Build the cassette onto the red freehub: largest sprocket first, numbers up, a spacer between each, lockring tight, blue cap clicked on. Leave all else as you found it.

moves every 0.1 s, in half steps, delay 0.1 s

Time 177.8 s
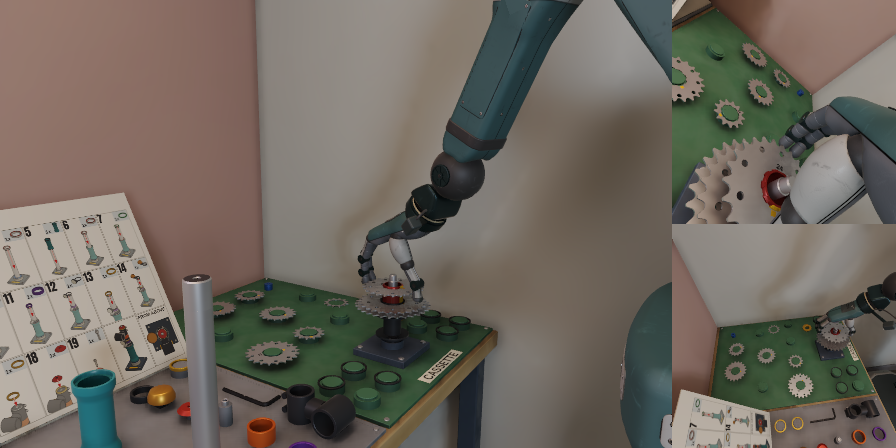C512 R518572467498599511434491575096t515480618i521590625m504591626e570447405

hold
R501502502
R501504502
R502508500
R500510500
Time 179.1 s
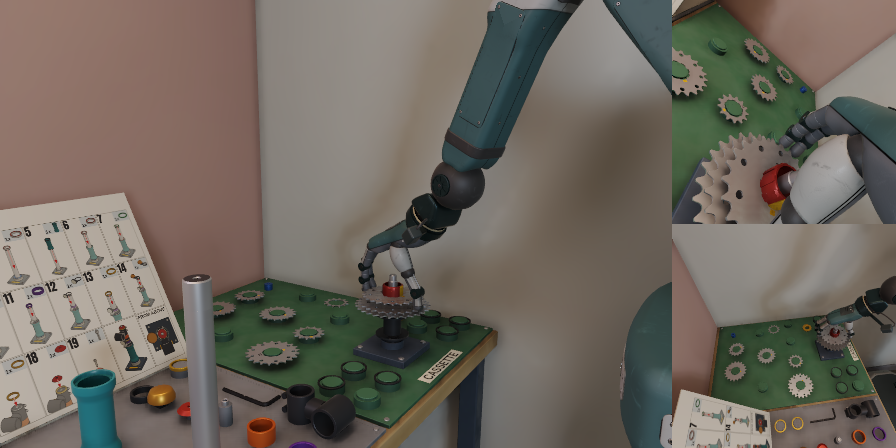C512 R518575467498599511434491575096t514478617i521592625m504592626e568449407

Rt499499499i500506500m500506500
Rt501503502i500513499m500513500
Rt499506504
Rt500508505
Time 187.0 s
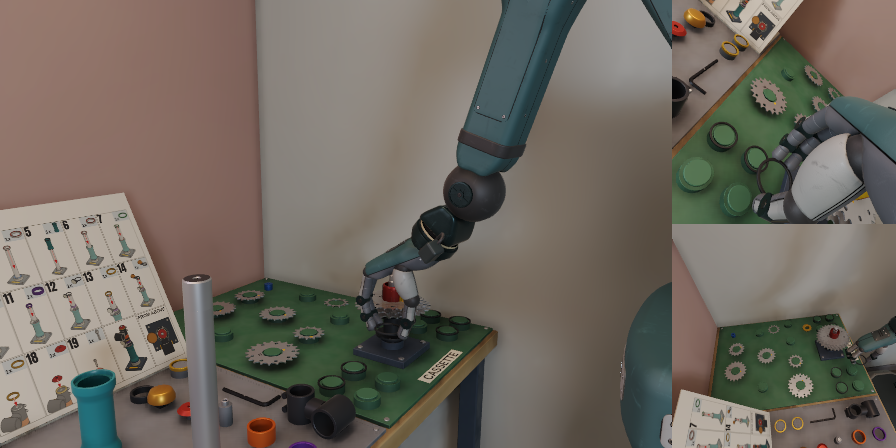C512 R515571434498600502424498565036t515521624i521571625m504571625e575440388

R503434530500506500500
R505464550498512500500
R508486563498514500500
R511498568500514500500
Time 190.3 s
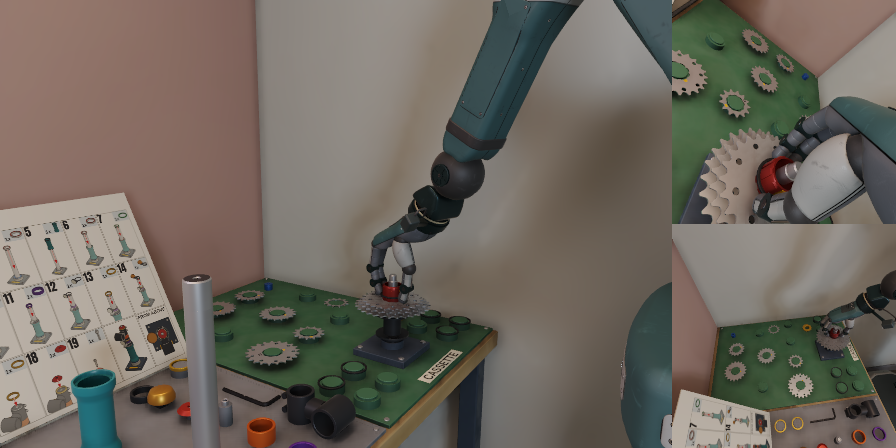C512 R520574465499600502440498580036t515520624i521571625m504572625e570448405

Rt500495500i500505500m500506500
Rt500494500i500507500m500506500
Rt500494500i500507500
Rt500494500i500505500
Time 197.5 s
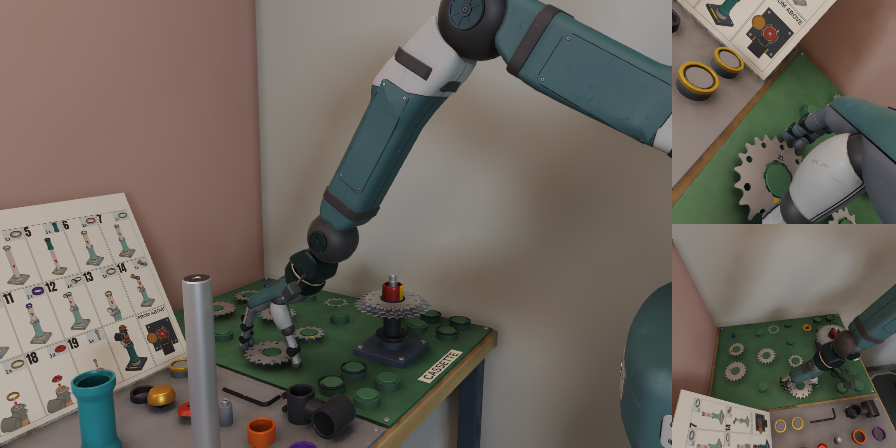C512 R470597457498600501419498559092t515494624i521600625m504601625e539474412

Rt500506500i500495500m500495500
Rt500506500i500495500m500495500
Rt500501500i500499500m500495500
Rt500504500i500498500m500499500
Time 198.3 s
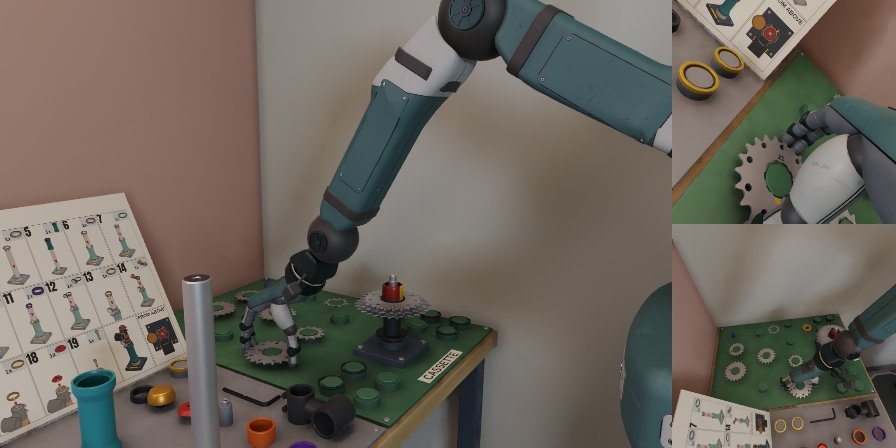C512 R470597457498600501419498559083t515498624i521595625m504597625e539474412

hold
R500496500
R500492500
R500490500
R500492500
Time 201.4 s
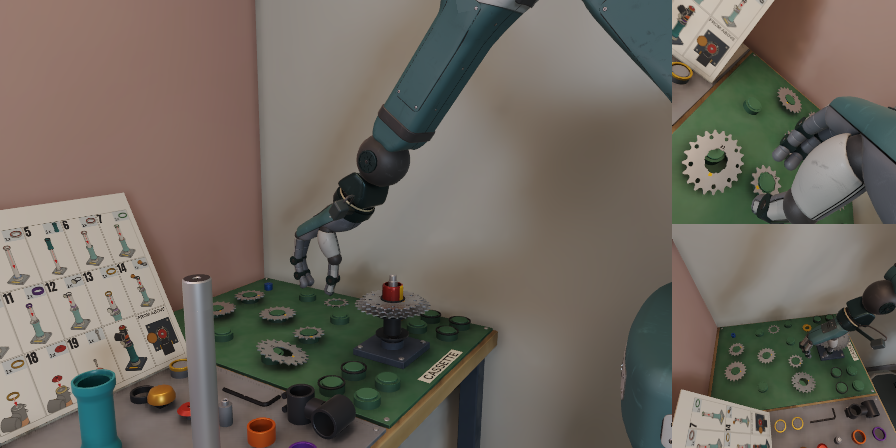C512 R488570459499600499426500567035t516521625i521570625m504572625e557453404

R459548482484498488500t500506499i500497500m500499500
R457550482485498486500t500503500i500499500m500499500
R457550480485500486500t500505499i500497499
R463546483488500489500t499500500i500501500
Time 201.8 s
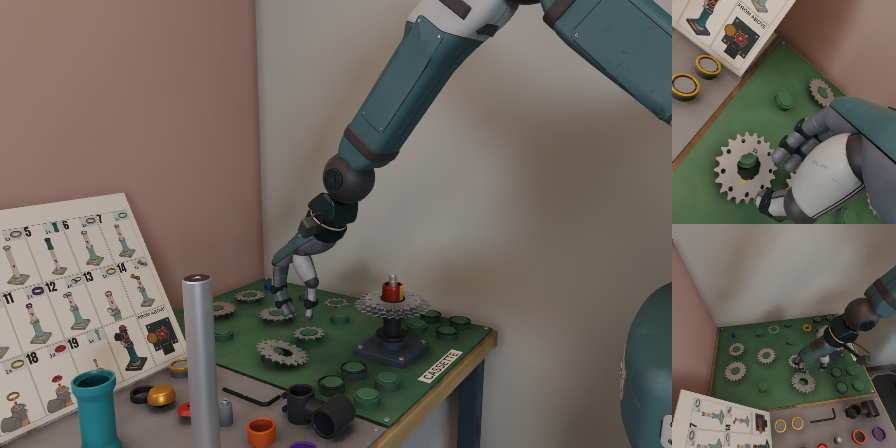C512 R479581455509599487426515565029t516525624i521568625m504570625e547462408

R474540488492500492500i500501500m500499500
R487534493
R495530497498500500500t500499500
R497524497
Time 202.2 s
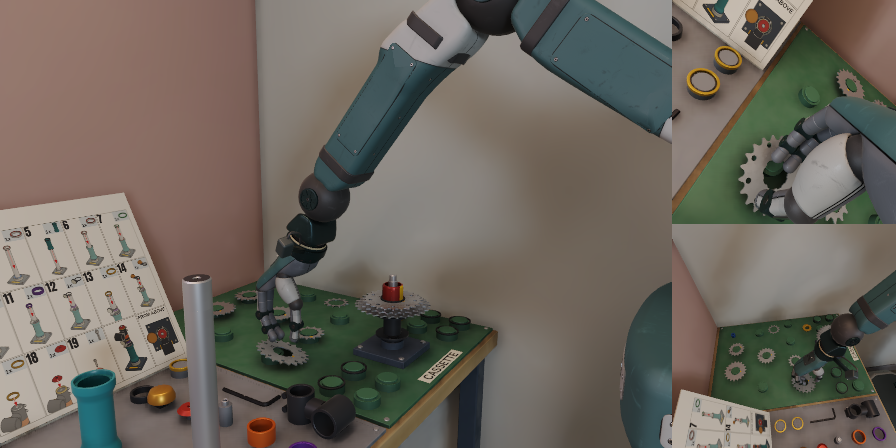C512 R476589453513598483426521564030t515525624i521569625m504569625e542468410

R499518498
R498512500
R500510500
R498506500
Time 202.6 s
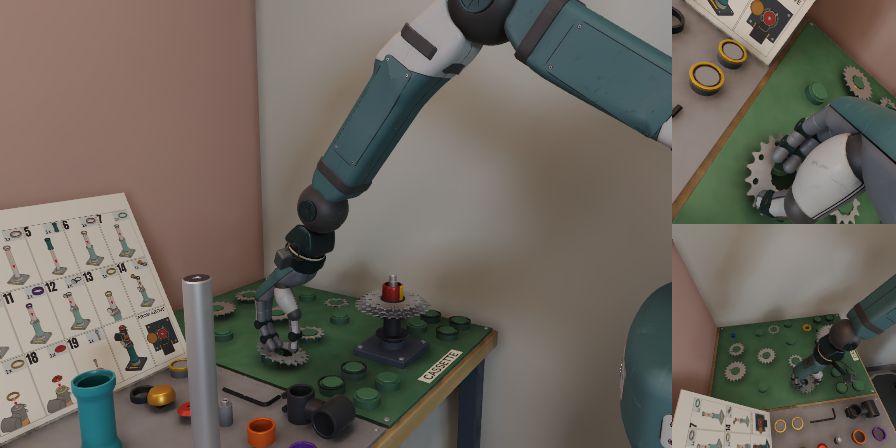C512 R475592453513598483426521564030t515524624i521569625m504569625e541470410

R494504501
R492502500
R492502500500498500500
R492500500i500502501
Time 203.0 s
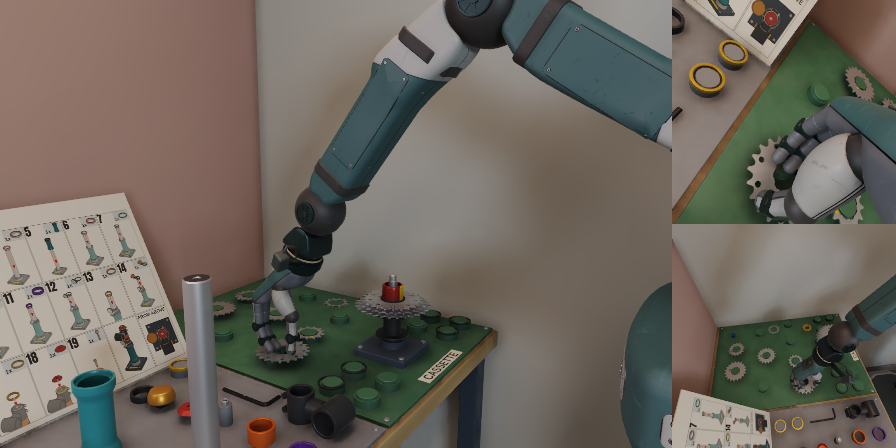C512 R474592453513598483426521564029t515524624i521568625m504569625e540471410

R492500498
R494500499
R494502499
R492502500500498500500i501502500
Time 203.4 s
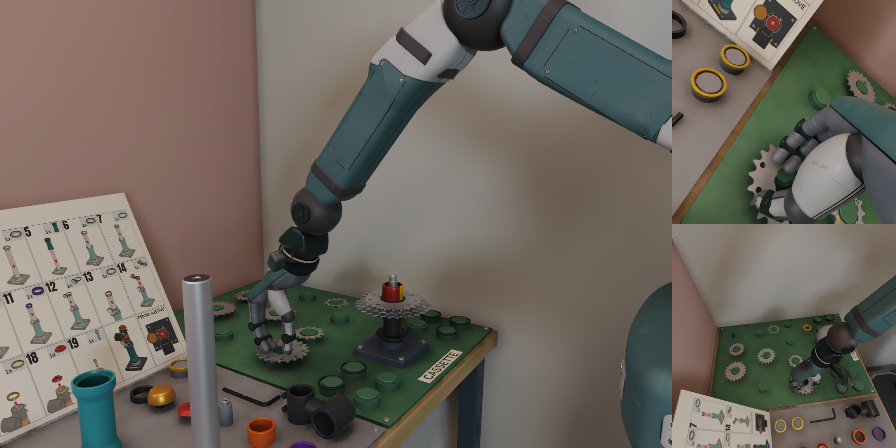C512 R472592453513598483426521564030t515524624i521568625m504569625e540472410

R492502500
R492502500i501503500
R492502500i500503501
R492502498m500501500
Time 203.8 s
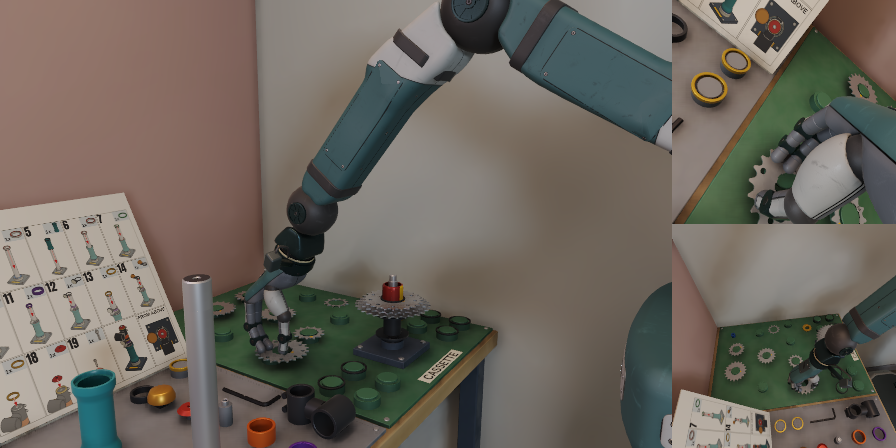C512 R471592453513598483425521563030t515524624i522569625m504569625e539472410

R492502498
R492502498500498500500
R492502498
Rm500501501
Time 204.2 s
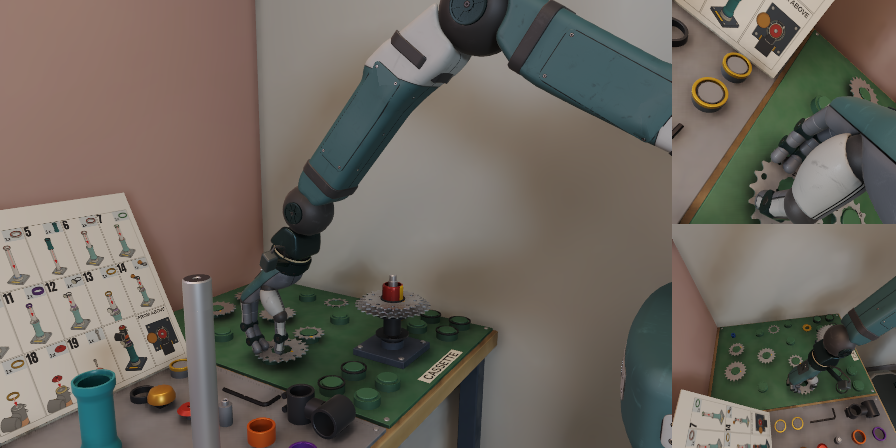C512 R469592452513598483425520562030t515524624i521569626m504569625e538473410

R498502500
hold
Ri500502500
Rm500502501
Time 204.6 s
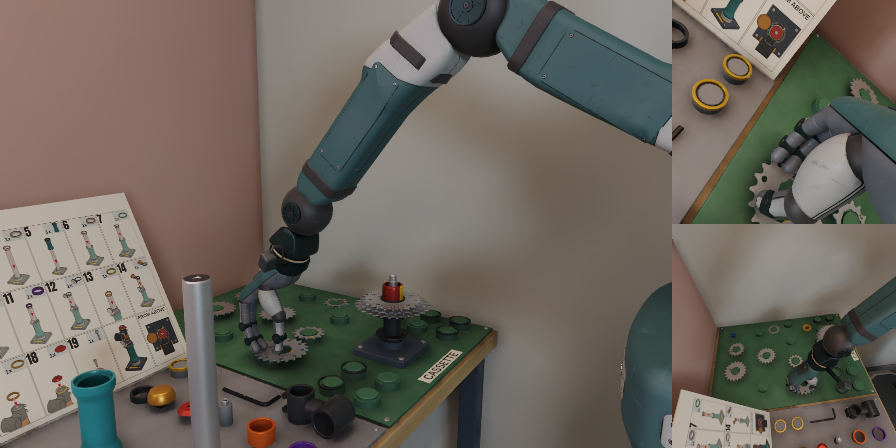C512 R469592453513598484425520562030t515524624i521569626m504569625e538473410

hold
hold
R500500500
R500496500
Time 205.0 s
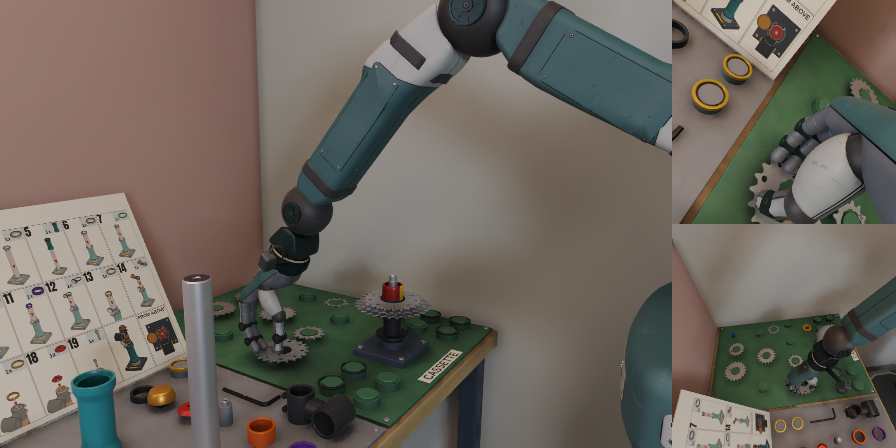C512 R469592453513598484425520562030t515524624i521570626m504569626e538473410

R500494500i500501500
R500492500i500499500m500501500
R500488498m500499499
R500484500t500494500i500505500m500505499
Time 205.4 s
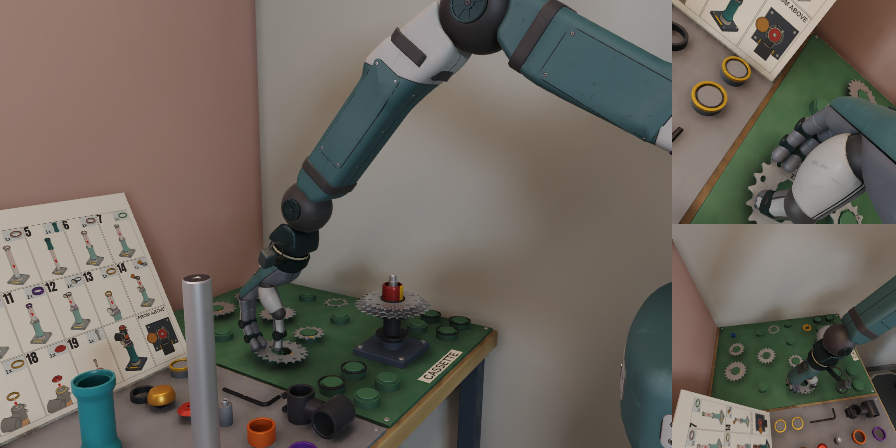C512 R469590452513598483425521562031t515524624i521570626m504570626e539472410

R503482503503498503500t500482501i500517500m500517500
R508480508507498506500t500479500i500521500m500521500
R517484514512496511500
R520488519517496514500
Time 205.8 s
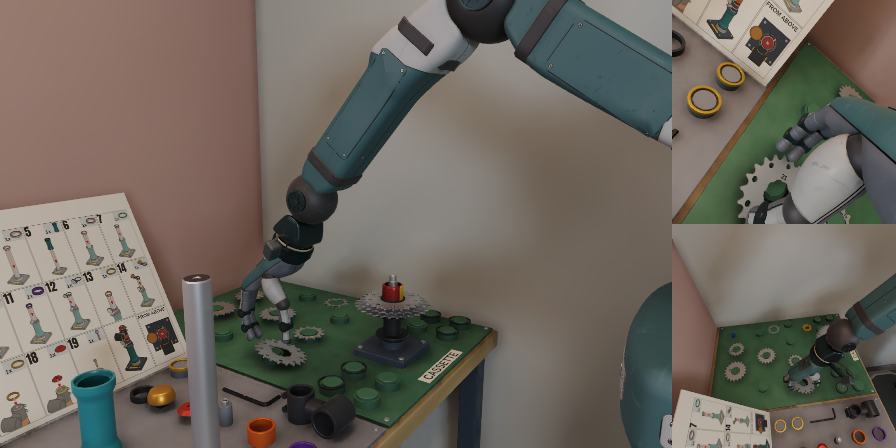C512 R471587454509599489423514562070t515505625i521590626m504590626e542468409

R522490520517496514500t500497500
R521492517516496512500
R512496511510498509500
hold
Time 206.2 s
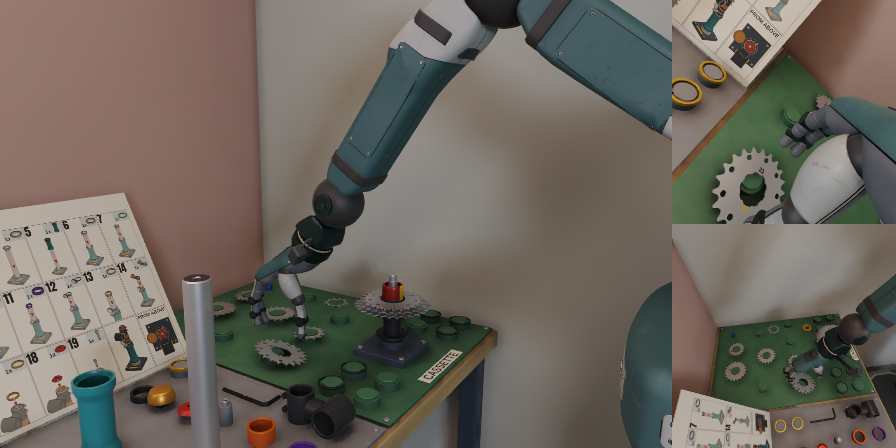C512 R474585458500600500421500561075t515502624i521592626m504592625e545465409

hold
hold
R502498500
hold
R500500500502498499500i500501500
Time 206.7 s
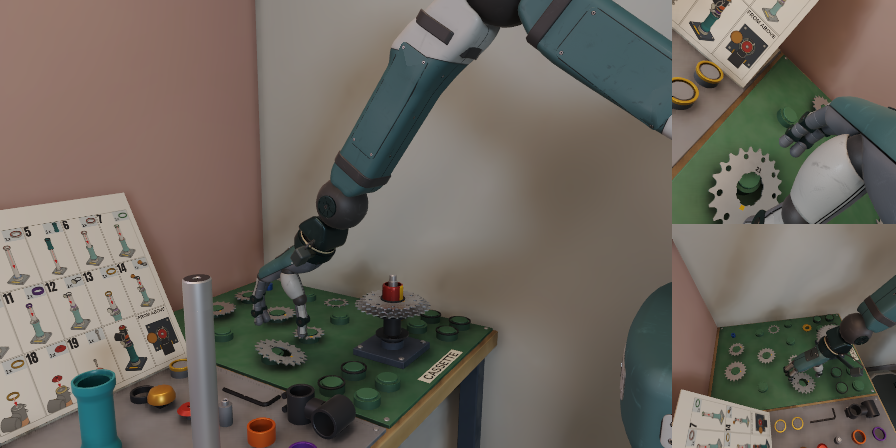C512 R474585458500600500421500561075t515502625i521592626m504592625e545465409

R502502499509488498500i500499500
R503502495517478498500i500499500
R506502493523474497500
R506500493523474497500
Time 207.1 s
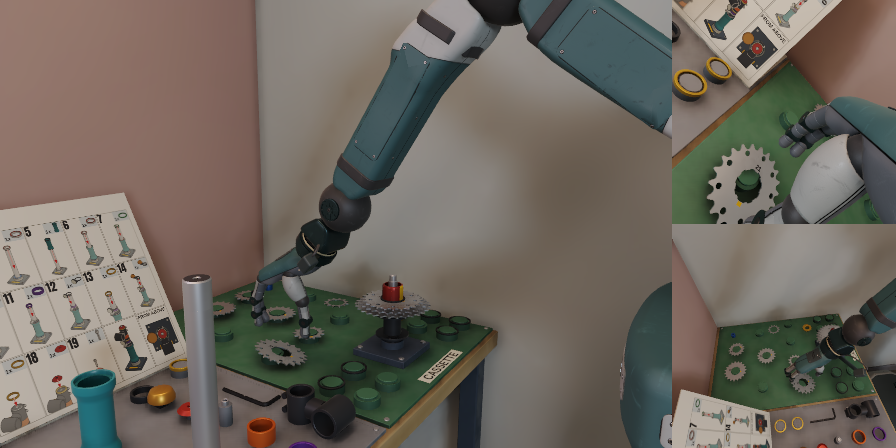C512 R475585458501599513412494547075t515502625i521591626m504592625e545465408

R506502493523474497500
R504502493523476497500
R504504493523476497500
R506504493526476496500
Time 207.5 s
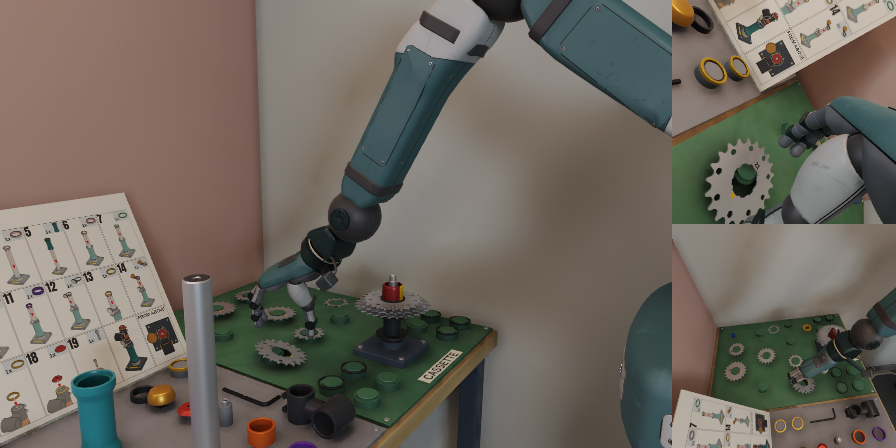C512 R476585457499596528406490532075t515502625i521591626m504592625e545464407

R505504495526476496500
R505502495524478495500
R505502497515486497500
hold
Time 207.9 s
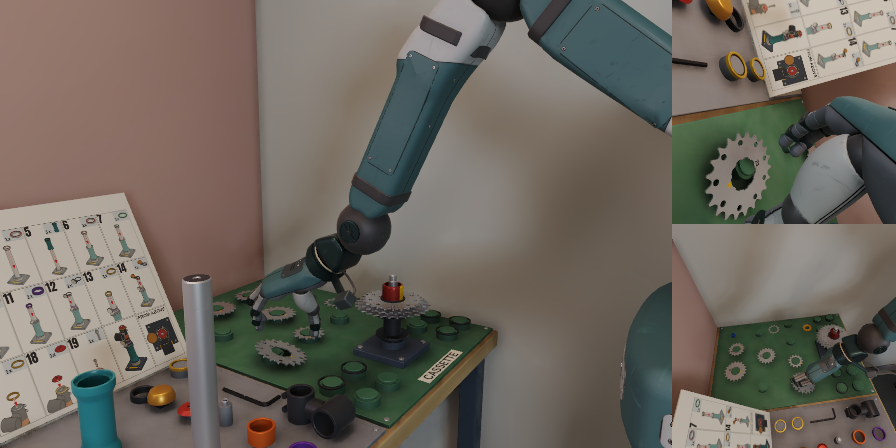C512 R477586457497590543402489515075t515502625i521591626m504592625e544464407

R500506500
R500510500
R500514500
R500512500
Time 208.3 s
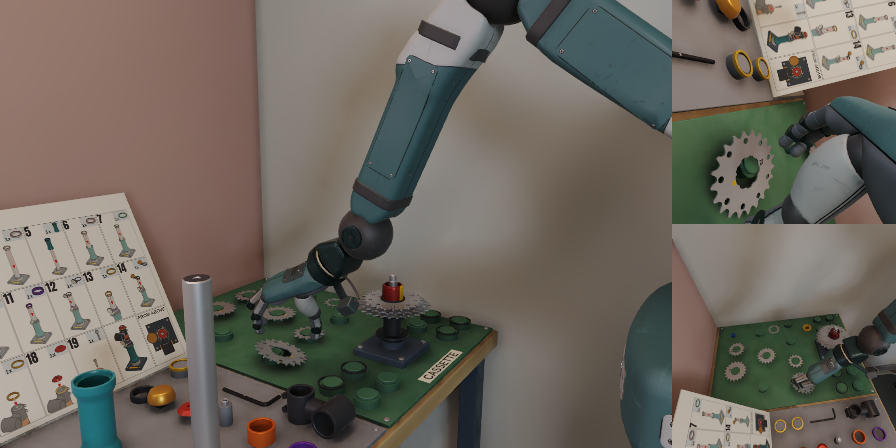C512 R477588457497590543402489515075t515502625i521591626m504592625e543465407

R500512500
R500514500
R500514500
R500514500
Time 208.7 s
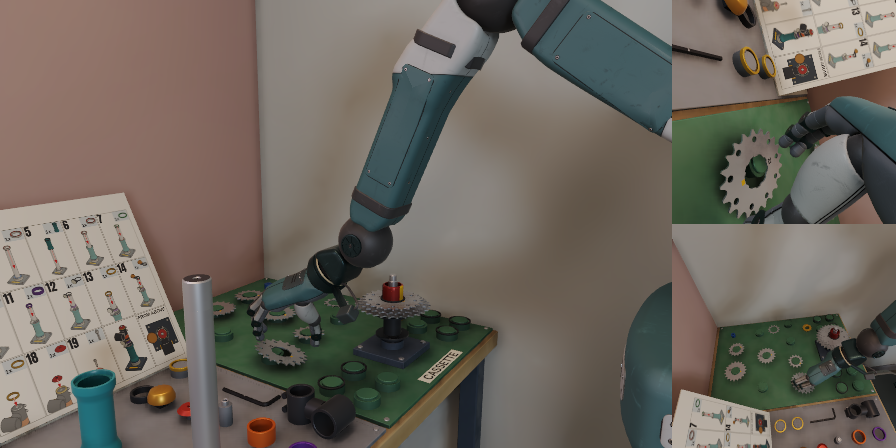C512 R477591457497590543402489515075t515502625i521591626m504592625e542467408

R500512500
R500514500
R500514500
R500512500
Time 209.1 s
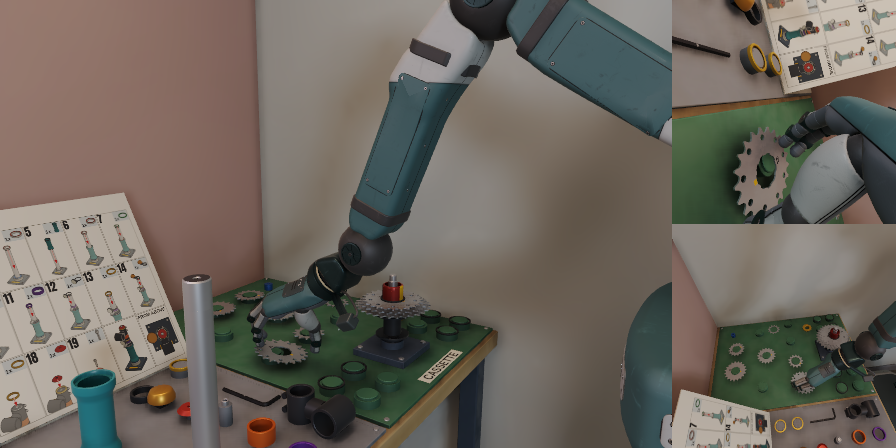C512 R477593457497590543402489515075t515502625i521591626m504592625e541469409

R498508501
R498504501
R496502501
R496500501
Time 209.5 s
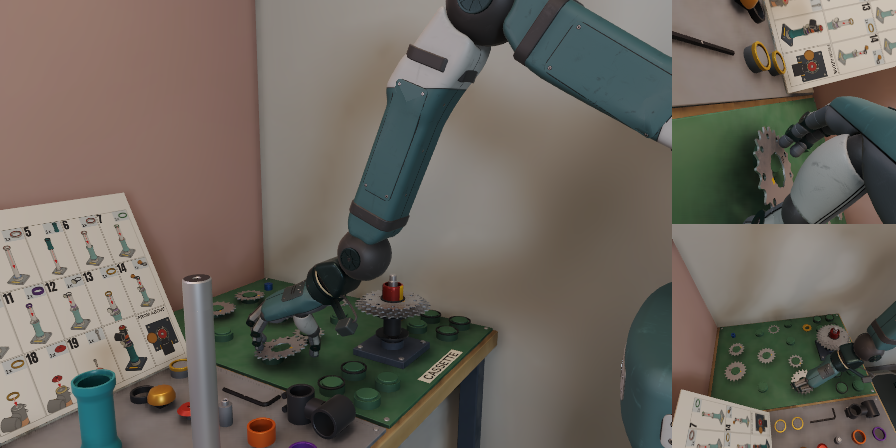C512 R476594457497590543402489515075t515502625i521591626m504592625e540470409

R496500501
R496502501i500500499
hold
R498500500
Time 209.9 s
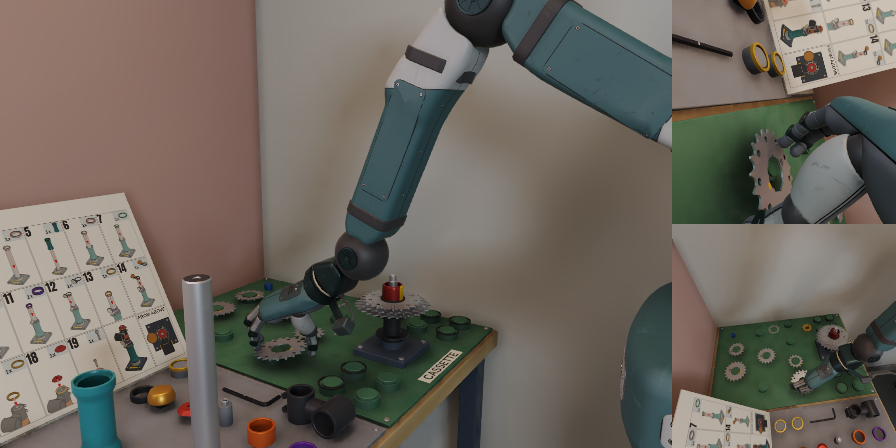C512 R475594457496590543402489515074t515502625i521591625m504592625e540471409

R496500499
R496500501
R496500501i500500501
hold
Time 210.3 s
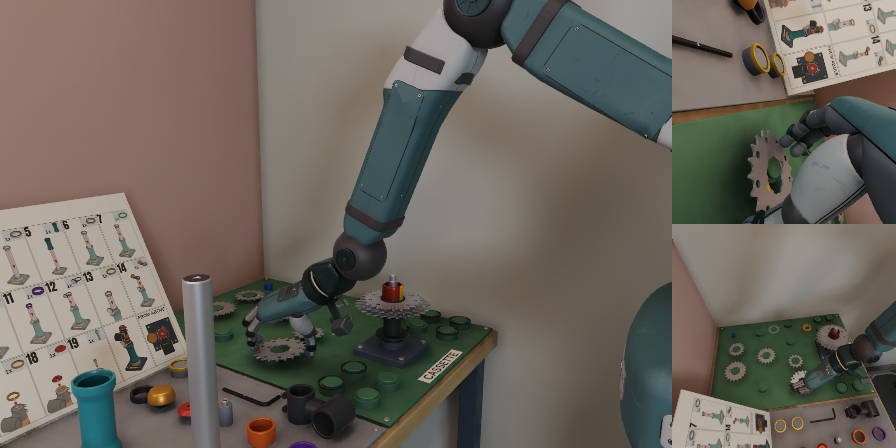C512 R475595457497590543402489515075t515502625i521592625m504592625e540471409

R496500499500498500500
R496500501
R496500501
hold
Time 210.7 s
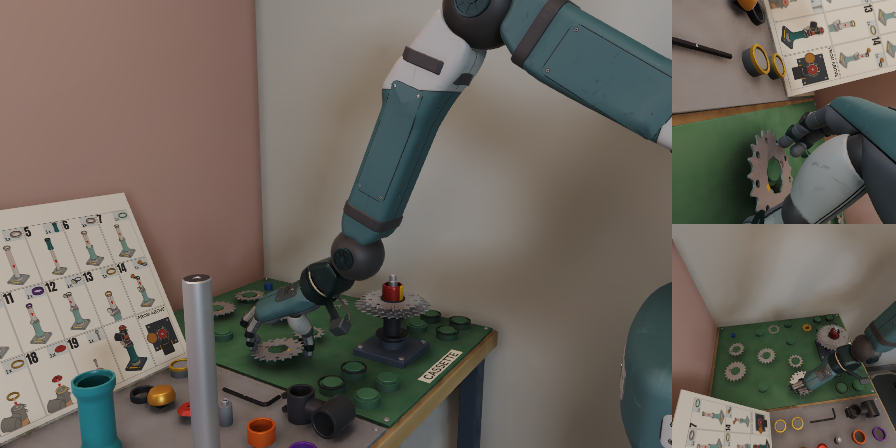C512 R474594457496590543402489514075t515502625i521591626m504592625e539471409

R496500499
hold
R496500501
hold
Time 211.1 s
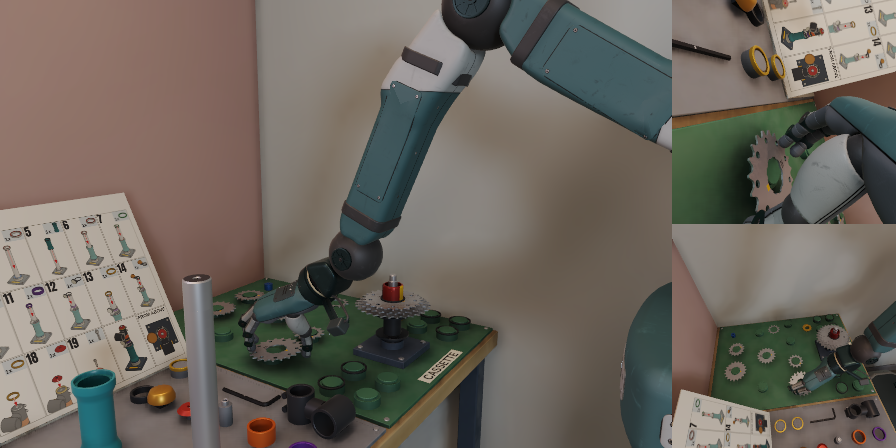C512 R473594457496590543402489514075t515502625i521591626m504592625e539471409

R496500499
R496500499
hold
R498500501
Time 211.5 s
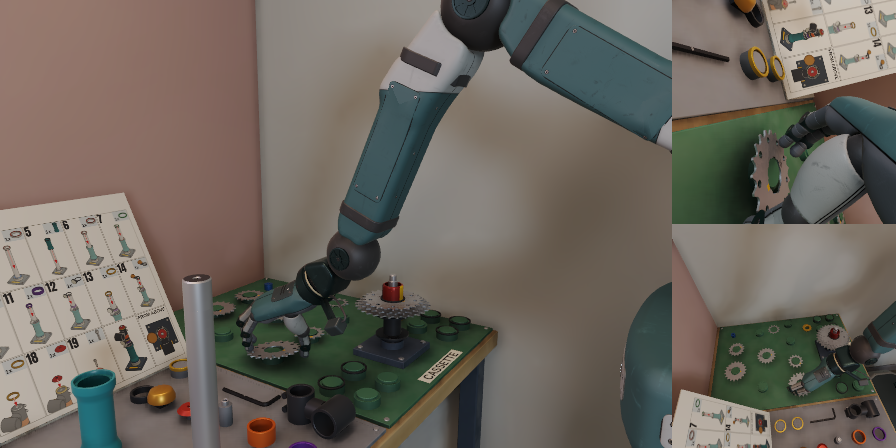C512 R472594457496590543402489514075t515502625i521591626m504592625e539472409

hold
R498500500
hold
hold
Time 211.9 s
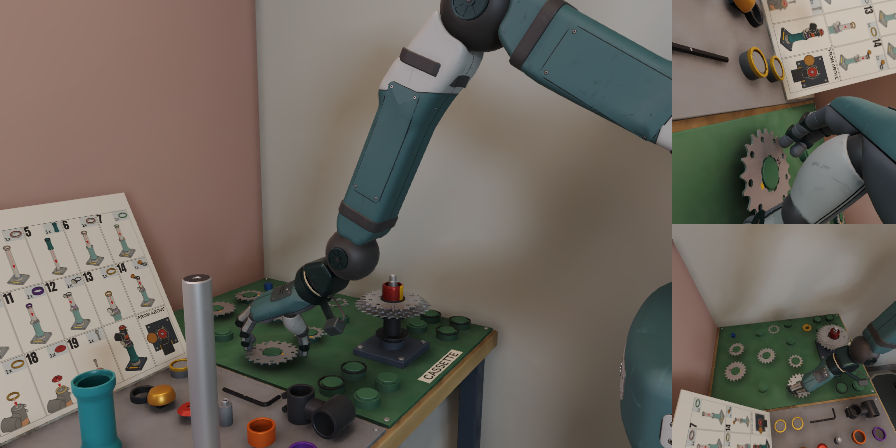C512 R472594457496590543402489514075t515502625i521591626m504592625e539472409

hold
R498500500
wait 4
R500496500
R502492500
R502492500
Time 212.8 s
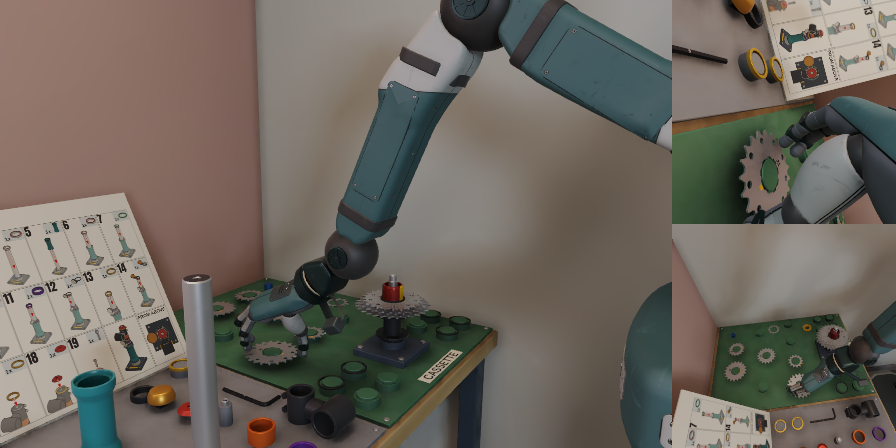C512 R472594457496590543402489514075t515502625i521591626m504592625e539471409

R502492500
R502492499
R502492499
R500484500
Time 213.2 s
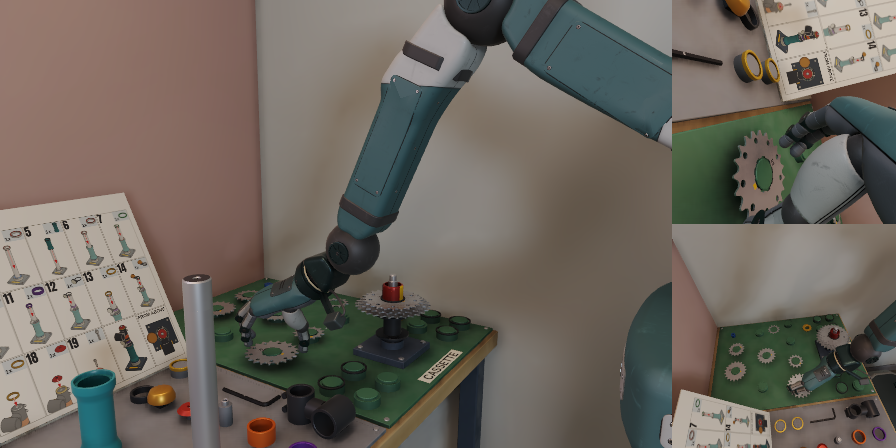C512 R472592457496590543402489514075t515502625i521591626m504592625e540470408

R498476501
R498470501
R498472500
R498482500
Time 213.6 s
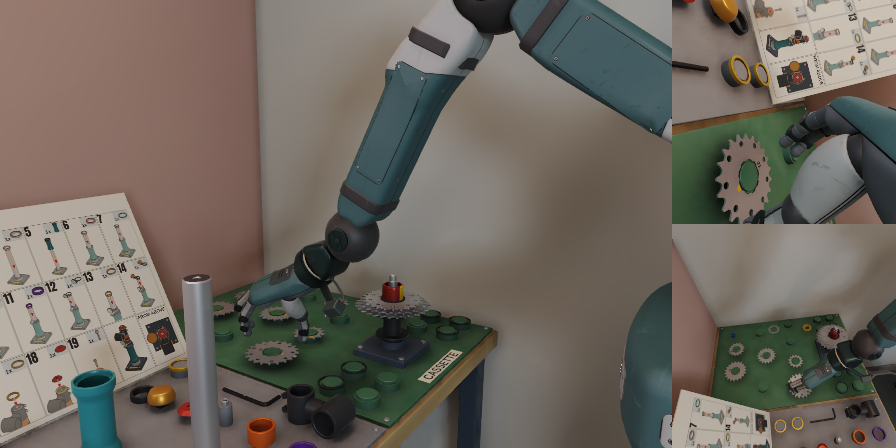C512 R472586457496590543402489514075t515502625i521591626m504592625e542466407

hold
hold
hold
R500500502493508504500t500489499i500512499m500512500
R497500503484518509500
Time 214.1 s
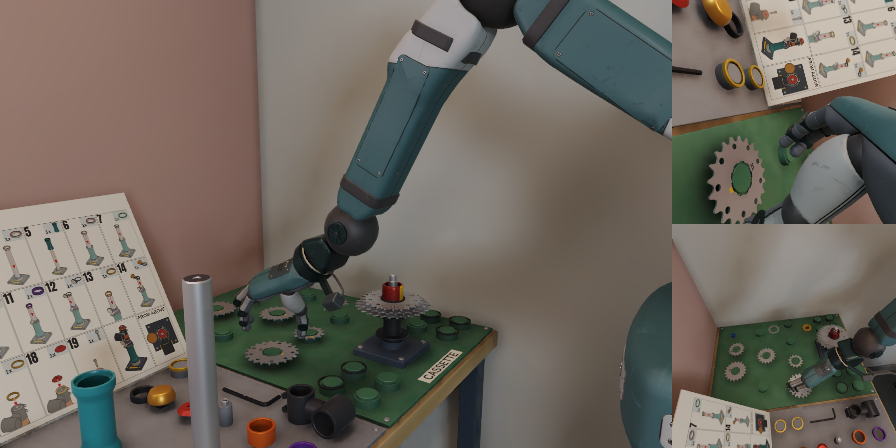C512 R471586457496590542402489515075t515502625i521592626m504592625e542466407

R497498505479522512500
R497498503479522512500i500502500
R497500503481522512500
R497500503481522512500
